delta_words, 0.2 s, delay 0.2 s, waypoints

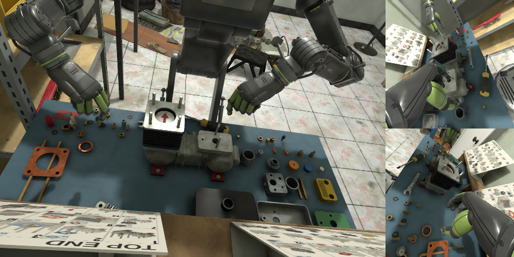R -180 495 457, 0 100 -5, 93 -2 -36, 48, tips 15 15 124, 24 78 125, 6 78 125, -10 40 66, -21 39 59. L 232 480 518, 0 100 0, 95 0 30, 39, tips 15 -10 124, 15 -84 125, 7 -43 74, -10 -40 66, -21 -39 60. Base. Camera 662, 13 74 66, 98 -18 0

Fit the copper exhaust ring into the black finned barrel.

R left 24 down 95 near 1 tipaway 2 cw 7 tipright 1 open 4t499498500i500503500m500502500r500500500l501500500 L right 0 tipaway 0 close 1t500501501i500500500m500500499r500500499l500500499 B500500500
